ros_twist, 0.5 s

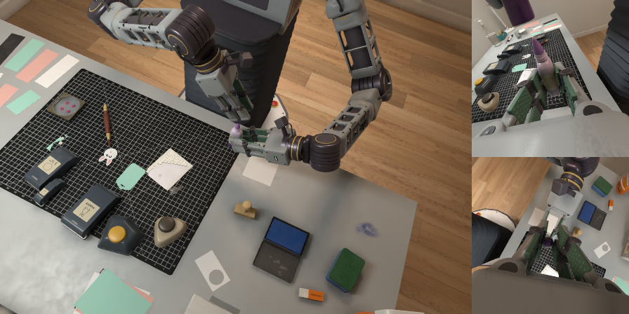R 501 195 257, -11 50 -86, 98 20 -1, 20. L 498 211 130, 3 -92 -39, -100 -4 0, 26. Camera 1008 352 929, -49 -14 -86, -42 90 9

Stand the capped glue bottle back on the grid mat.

right_twist: {linear: {x: -0.007, y: 0.012, z: -0.030}, angular: {x: 0.02, y: -0.01, z: 0.00}}
right_gripper: {position: 0.000}
left_twist: {linear: {x: 0.000, y: 0.000, z: 0.000}, angular: {x: 0.00, y: 0.00, z: 0.00}}
left_gripper: {position: 0.016}
